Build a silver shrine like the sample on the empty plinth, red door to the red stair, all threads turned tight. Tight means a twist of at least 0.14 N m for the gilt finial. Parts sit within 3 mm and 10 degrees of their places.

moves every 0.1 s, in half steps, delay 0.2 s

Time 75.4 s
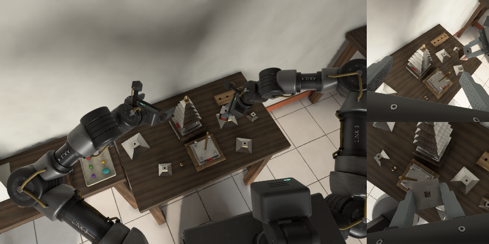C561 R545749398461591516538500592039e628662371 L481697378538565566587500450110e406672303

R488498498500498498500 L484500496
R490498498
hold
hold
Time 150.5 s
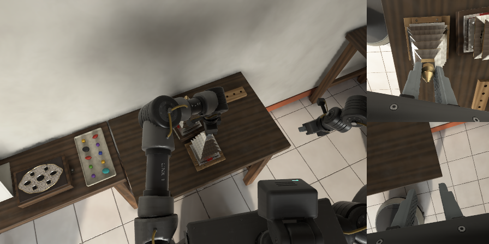C561 R628764386487593533593500537036e688683334 L524771384500600500506500600020e483670349

L500500500500612500500e500500500
L500500500500614500500
L500500500500612500500e500498500
L500502500500612500500e496506502
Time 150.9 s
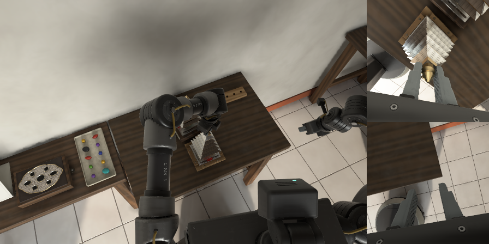C561 R628764386487593533593500537036e688683334 L524771384500600500575500567020e484669349

L500502500500612500500
L500502500500612500500e500500500
L500502500500614500500e498502500
L500502500500612500500e496502500
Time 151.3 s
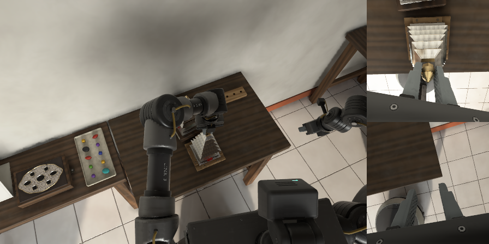C561 R628764386487593533593500537036e689682334 L524771384500600500600500496020e484668349

L500502500500614500500e498502500
L500502500500612500500e498506502
L500502500500612500500
L502502500500612500500e502500500
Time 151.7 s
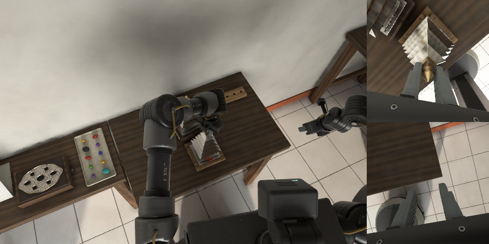C561 R628764386487593533593500537036e689682334 L524771384500600500568500427020e483669349

L502502500500614500500e500508502
L502502500500614500500
L500502500500612500500e500500500
L500502500500612500500e500506502
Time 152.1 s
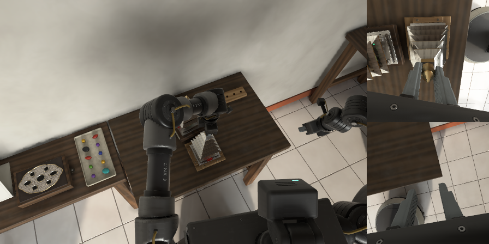C561 R628764386487593533593500537036e689682334 L524771384500600500497500400020e484669349

L500502500498610500500e500502500
L500502500498604500500
L500502500500592500500
L500502500500558500500
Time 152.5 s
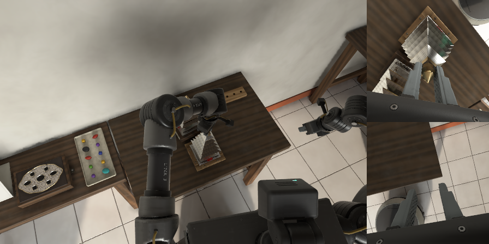C561 R628764386487593533593500537036e689683334 L524771385500600500429500429020e484668349

hold
hold
hold
L500502500500500500510
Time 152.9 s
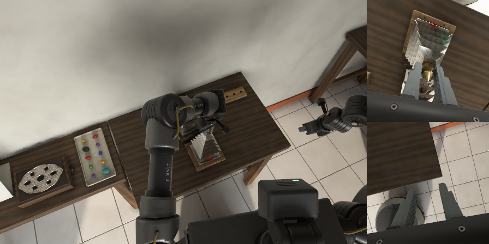C561 R628764386487593533593500537036e689683334 L524771385500600500414500450020e486666348

L500502500500500500509
hold
L500500500
L500498500500480500500
L500498500500446500500
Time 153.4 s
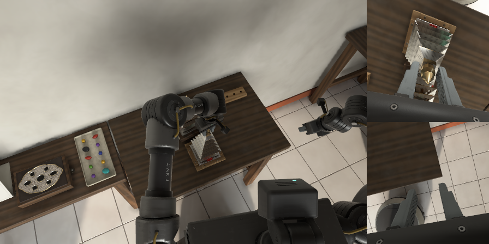C561 R628764386487593533593500537036e689683334 L524772384500600500413500450029e486666348

L500500500500416500500
L500500500500398500500
L500500500500390500500
L498500500500388500500
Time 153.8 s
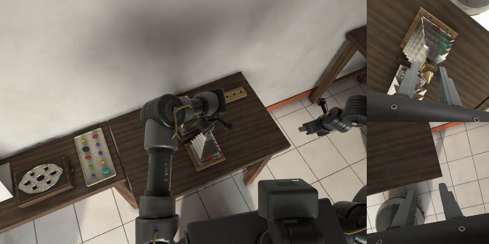C561 R628764386487593533593500537036e689682334 L525771384500600500440500420029e483670349

L498500500500388500500
L500500500500388500500
L500500498500388500500
L500500500500388502500
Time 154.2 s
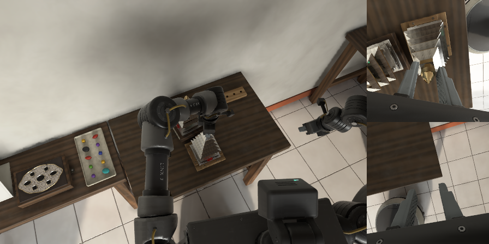C561 R628764386487593533593500537036e689682334 L524771385501600500504500400029e480674350

L500500500500388500500
L500500500500386500500e498514502
L498500500500386500500e500500500
L500500498500388500500e504498500
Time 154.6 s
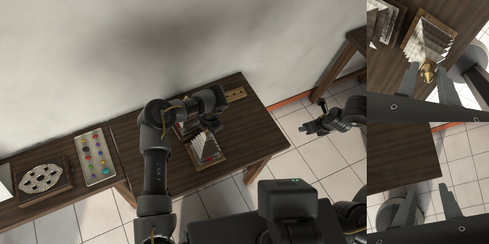C561 R628764386487593533593500537036e689682334 L525771385501600500580500440029e478681351

L500500498500386500500e504498500
L500498500500386500500e500500500
L500500500500386500500e502498500
L500500500500386500500e500502500
